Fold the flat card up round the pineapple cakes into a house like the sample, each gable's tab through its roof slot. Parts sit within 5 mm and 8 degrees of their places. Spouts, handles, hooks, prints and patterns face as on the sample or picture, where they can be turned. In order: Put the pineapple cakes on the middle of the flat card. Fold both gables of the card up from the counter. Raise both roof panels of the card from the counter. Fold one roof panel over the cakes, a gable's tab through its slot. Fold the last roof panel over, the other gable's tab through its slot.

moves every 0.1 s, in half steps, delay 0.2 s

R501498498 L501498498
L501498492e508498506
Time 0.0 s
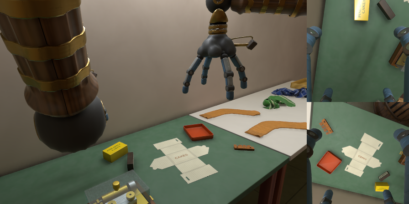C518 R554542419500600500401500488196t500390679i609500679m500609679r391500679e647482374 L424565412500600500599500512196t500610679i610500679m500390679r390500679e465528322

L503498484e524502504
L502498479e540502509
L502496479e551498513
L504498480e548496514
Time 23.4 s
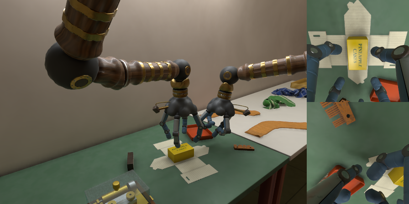C518 R567609455480598497403479485015t500500679i535500632m500534632r466500632e661510397 L524598432501600500407501535081t500542684i558499684m500442685r442499684e456509355

Lt500469483m500514500r511499500
Lt500491494i496499499m500503500r507500499
Lt500499499i495501496m500502496r507501496
Lt500512509i493503483m500509483r509502482
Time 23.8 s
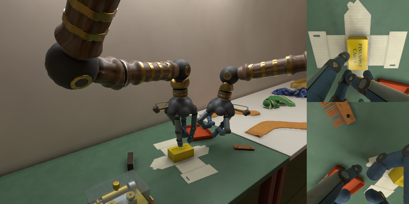C518 R567609455480598497403479485015t500500679i535500632m500534632r466500632e661510397 L524598432501600500407501535000t500475663i535495690m499465690r465497690e456509355

Lt500515510i493504460m501509459r504503460
Lt500519512i504504449m501498449r494503450
Lt500520512i511502461m501498459r488502462
Lt500525516i511501484m501505469
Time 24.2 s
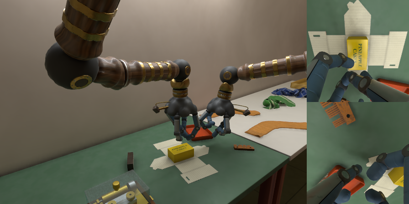C518 R567609455480598497403479485015t500500679i535500632m500534632r466500632e661510397 L524598432501600500407501535000t500471660i522499652m499461667r476500652e456509355

Lt500511505i506500497m500496494
Lt500505502i503500497m500497496r498500498
Re496492509 Lm500498496
Re499480522 Lm500500496
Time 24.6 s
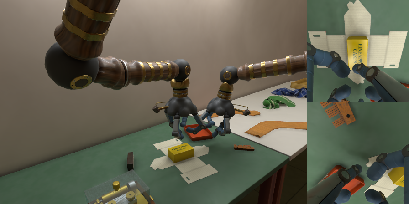C518 R567609455480598497403479485015t500500679i535500632m500534632r466500632e661510397 L524598432501600500407501535013t500498677i533500635m500466637r467500633e456509355

Re502466531 Lt500500501
Re501460538
Re499460537
Re498460536
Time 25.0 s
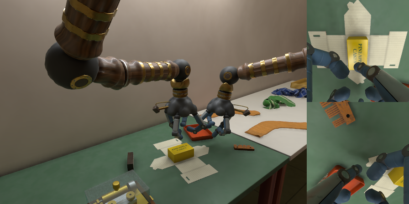C518 R567609455480598497403480485015t500500679i535500632m500534632r466500632e662506400 L524598432501600500407501535016t500500679i534500632m500465633r466500632e456509355

Re493458536
Re491462531
hold
hold
